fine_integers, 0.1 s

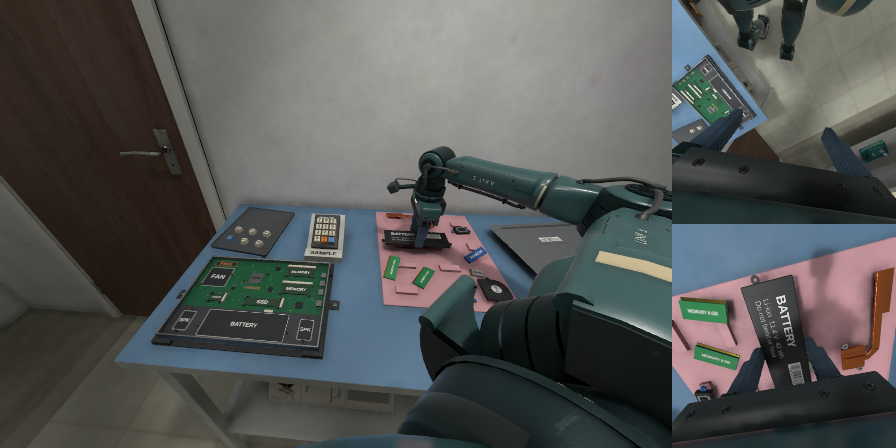R 351 -558 49, 3 -1 -100, 71 -71 3, 57. L 316 157 402, 0 0 -100, 0 100 0, 110. Base. Head -40 36. Camera 97 -57 454, 62 -52 -58, -64 -77 0
35072,-55817,4896,28851,11946,357,5720,31584,15689,40153,6,-31414,7,11000,0,0,0,-6968,6197

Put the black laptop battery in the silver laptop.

34685,-51449,6696,28846,11959,339,4600,31569,15722,40150,6,-31418,12,11000,-1,2,0,-6965,6196
